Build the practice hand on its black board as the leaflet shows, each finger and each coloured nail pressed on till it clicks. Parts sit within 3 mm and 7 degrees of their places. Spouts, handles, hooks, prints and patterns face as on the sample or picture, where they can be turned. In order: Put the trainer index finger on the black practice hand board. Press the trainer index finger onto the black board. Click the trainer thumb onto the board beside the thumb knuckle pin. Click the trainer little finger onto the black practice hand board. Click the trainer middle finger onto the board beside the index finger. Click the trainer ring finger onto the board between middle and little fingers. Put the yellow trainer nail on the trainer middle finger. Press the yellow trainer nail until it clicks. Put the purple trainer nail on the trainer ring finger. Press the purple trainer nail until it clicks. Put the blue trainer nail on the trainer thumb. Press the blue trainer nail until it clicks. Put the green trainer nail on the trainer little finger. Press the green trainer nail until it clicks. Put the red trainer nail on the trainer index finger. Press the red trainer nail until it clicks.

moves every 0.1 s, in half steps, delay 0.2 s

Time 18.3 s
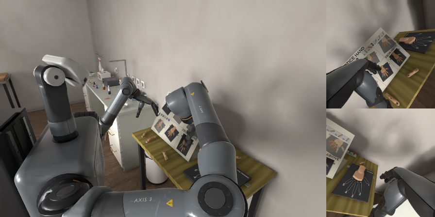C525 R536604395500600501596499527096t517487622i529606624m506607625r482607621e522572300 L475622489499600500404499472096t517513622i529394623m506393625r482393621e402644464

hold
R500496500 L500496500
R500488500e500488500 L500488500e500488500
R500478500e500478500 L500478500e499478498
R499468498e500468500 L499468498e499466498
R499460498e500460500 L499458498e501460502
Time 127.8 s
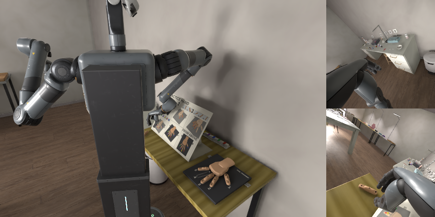C525 R477660530488599498416491553023t516527623i525567625m506567625r487540567e547538513 L333571506500600499511499401096t517513622i529394623m506393625r482393621e345593429

R483518522504486487500
R493516504501488490500
R500514492502490494500e468496512
R503510488501494496500e484500506
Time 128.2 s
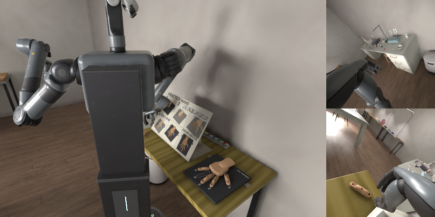C525 R473664536499600499410500544023t516527623i525567625m506567625r487540567e531535521 L333571506500600499511499401096t517513622i529394623m506393625r482393621e345593430

R503506488e493500502
hold
hold
hold
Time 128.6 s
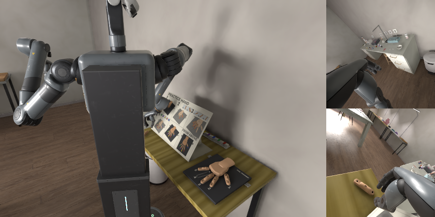C525 R473665534501600499409501542023t516527623i525567625m506567625r487540567e528535522 L333571506500600499511499401096t517513622i529394623m506393625r482393621e345594430

R497502495t500497501i500503500m500503500
R493502490t500495501i500505500m500505500
R487504482500498500500
R480506476
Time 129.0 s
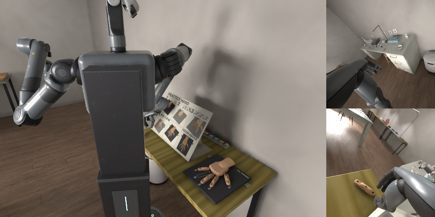C525 R473666533501600499409501542028t516525624i526569625m506569625r487540567e528535522 L333571506500600499511499401096t517513622i529394623m506393625r482393621e345593430

R472512467502498501500
R471516465
R475520470
R481524478499498502500
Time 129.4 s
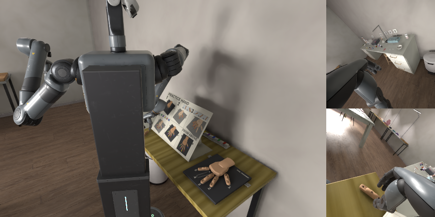C525 R467668527501600500409500541033t516523624i526571625m506571625r487540567e522538524 L333571506500600499511499401096t517513622i529394623m506393625r482393621e345594430

R489528488
R495530495
R499524498
R500516500
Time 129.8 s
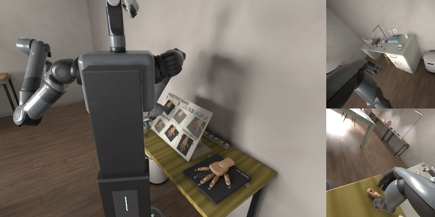C525 R464674524500600500408500540033t516522624i526572625m506572625r487540567e520544524 L333571506500600499511499401096t517513622i529394623m506393625r482393621e345593430

R500508500
hold
hold
R500500500
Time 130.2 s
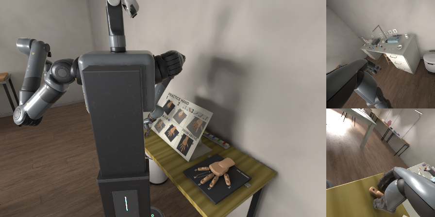C525 R464676524500600500408500540033t516522624i526571625m506571625r487540567e519546524 L333571506500600499511499401096t517513622i529394623m506393625r482393621e345593430

R500498500t501499500
Rt501499499
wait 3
Rt500502501i500496500m500497500
Rt500504501i499494500m500494500
Ri499494500
Rt500505500i499494500m500494500
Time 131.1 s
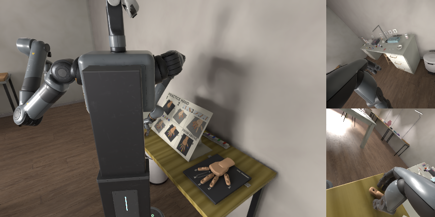C525 R464676524500600500408500540032t517522624i526570625m506570625r487540567e519546524 L333571506500600499511499401096t517513622i529394623m506393625r482393621e345594430

Rt500506500i499494500m500494500
Ri499494500m500494500
Rt500505500i499493500m500494500
Rt500506500i499493500m500494500
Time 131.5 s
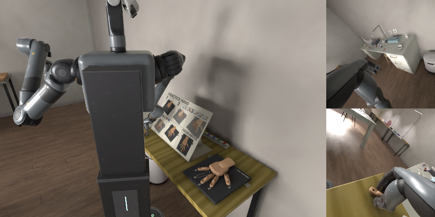C525 R464676524500600500408500540018t517528624i525562625m506562625r487540567e519546524 L333571506500600499511499401096t517513622i529394623m506393625r482393621e345593430

Rt500502499i500498499m500499499
Rt501514496i499493497m500495497r500500499
Rt503526490i499488494m500490494r500500497
Rt504534485i499483493m500485492
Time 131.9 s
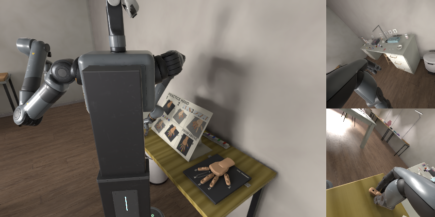C525 R464676524500600500408500540013t517529624i524558625m506559625r487540567e519546524 L333571506500600499511499401096t517513622i529394623m506393625r482393621e345594430

R500498500t504532486r500500497
R500492500r500500497
R502482501i499482493r500500497
R504470501r500500497
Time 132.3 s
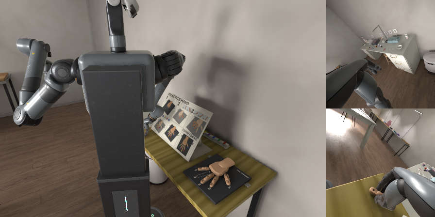C525 R464676524500600500408500540010t516532623i524558625m506559624r487540563e519545524 L333571506500600499511499401096t517513622i529394623m506393625r482393621e345594430

R508462500502502501500
R518456495505504504500r500500497
R532454484509506507500
R545454465511508512500e587482473
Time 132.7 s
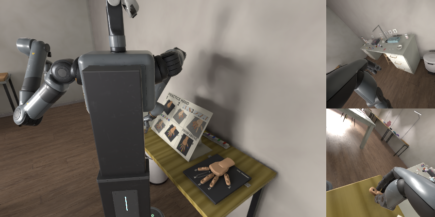C525 R465669524499600501409499541010t516532623i524558625m506559624r487540560e523538524 L333571506500600499511499401096t517513622i529394623m506393625r482393621e345594430

R555456445516510517500m500485492r500501499
R560462428518512518500e626518436
R561468418515512519500e643528406
R561474416513512518500r500501499e644534375 Le500500500
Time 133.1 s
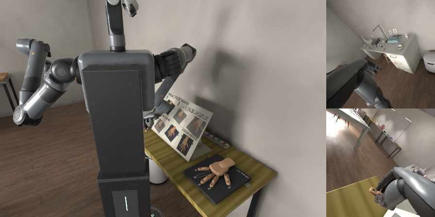C525 R475659515490599512412486546010t516532623i524558625m506559624r487541558e545537515 L333571506500600499511499401096t517513622i529394623m506393625r482393621e345593429

R564480414514512516500e626526357
R564484412511512513500e597516355 Le501500498
R564488412509512513500e571502366
R566492415506514510500e547494385
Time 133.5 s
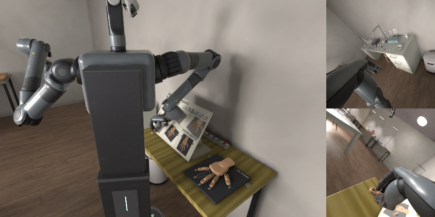C525 R489653497480595523419471551010t516532623i524558625m506559624r487542557e571542486 L333571506500600499511499401096t517513622i529394623m506393625r482393621e345593430

R564494414502514509500e532486403
R564496414500512508500e521482419
R566500415498512506500e511488439
R568502415495514503500e506488456
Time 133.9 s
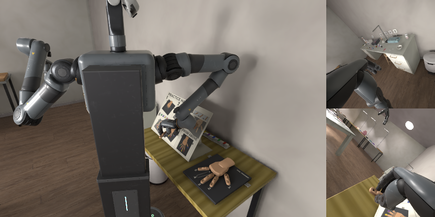C525 R503651479476593528427464558010t516532623i524558625m506559624r487542557e579539464 L333571506500600499511499401096t517513622i529394623m506393625r482393621e345593429

R567504417493514502500t506531487i499482492m500485493r500501500
R567506419490516499500
R566508421487516496500
R568512422485516494500
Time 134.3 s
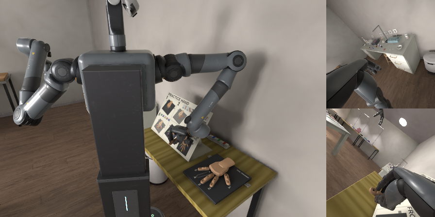C525 R518652460477593527434464566010t517532623i524558625m506559624r486542557e580537457 L333571506500600499511499401096t517513622i529394623m506393625r482393621e345593429

R568514424484518491500e502500478
R567518425480520490500e502500478
R568522428479520488500
R564530435479522486500
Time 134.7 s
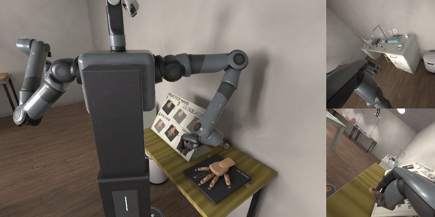C525 R533655443484597518442476578010t517532623i524558625m506558624r486543557e581537452 L333571506500600499511499401096t517513622i529394623m506393625r482393621e345593429

R558536442479522486500
R546540457483520487500
R532538468486518490500
R518530480491514493500
